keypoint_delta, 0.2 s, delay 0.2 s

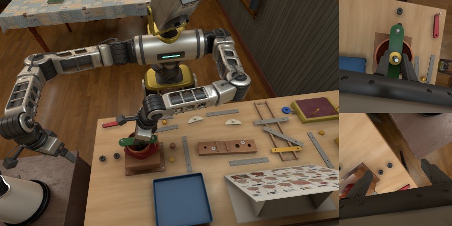R -425 604 249, 0 100 0, -97 0 25, 107. L -154 618 322, -43 90 -1, -2 0 100, 25. Base. Camera 827, -4 82 57, 100 4 0

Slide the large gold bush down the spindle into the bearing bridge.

R500500499 L500513500502502476501502526 B500500500
